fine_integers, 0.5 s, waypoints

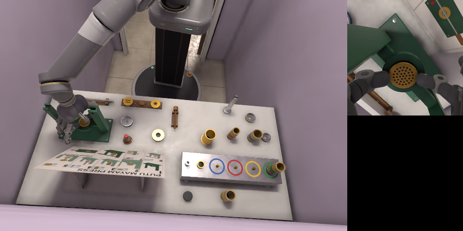R 648 -288 896, 6 5 -100, 81 -58 2, 41, tips 0 -36 158, 30 100 175, 0 28 160, -30 100 175. Base. Camera 951 95 1771, -43 0 -90, -17 98 8
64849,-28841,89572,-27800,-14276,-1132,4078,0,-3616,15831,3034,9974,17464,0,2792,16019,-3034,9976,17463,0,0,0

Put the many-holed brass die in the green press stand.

64868,-28840,89683,-27799,-14279,-1131,4512,0,-3862,16277,3034,9939,17481,0,3112,16045,-3034,9940,17481,-18,0,-4
